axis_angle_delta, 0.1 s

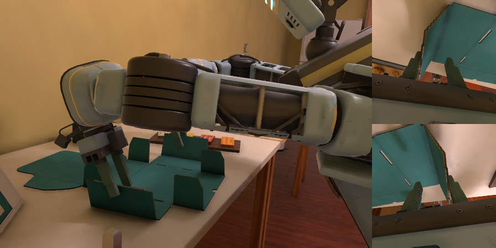R 520 -182 844, -42 0 -91, 0 -100 -1, 50. L 523 233 844, -43 1 -91, 0 -100 -1, 47. Base. Camera 197 850 1135, 28 -94 -21, -95 -30 6

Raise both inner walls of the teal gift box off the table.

right position: 0.0 0.1 0.0; rotation: 0.67 0.15 0.73 0.1; gripper: 1.7
left position: 0.0 -0.1 0.0; rotation: -0.99 -0.08 -0.10 0.3; gripper: 1.4
base: 0.0 0.0 0.0
